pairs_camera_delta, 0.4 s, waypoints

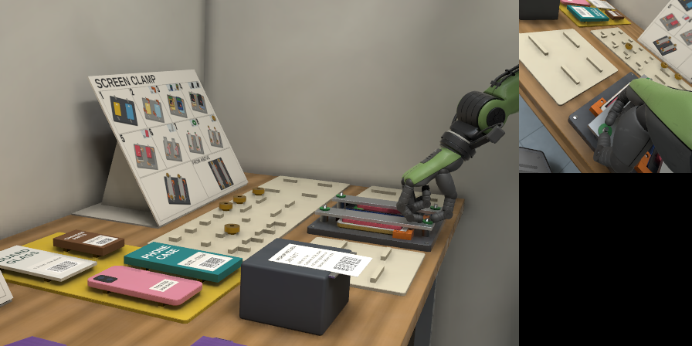R 296 92 1161, 4 100 8, -100 4 3, 5, tips 18 32 107, 18 60 107, 7 44 64, -10 42 57. Base. Camera 345, 4 -98 -20

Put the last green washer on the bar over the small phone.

position x=+0 y=+0 z=+0 grip=+6 thumb thumb_x=+0 thumb_y=-5 thumb_z=+1 index index_x=+0 index_y=+5 index_z=+0 middle middle_x=+0 middle_y=+0 middle_z=+0 ring ring_x=+0 ring_y=-1 ring_z=+1 | base forward=+0 left=+0 turn_left=+0.0
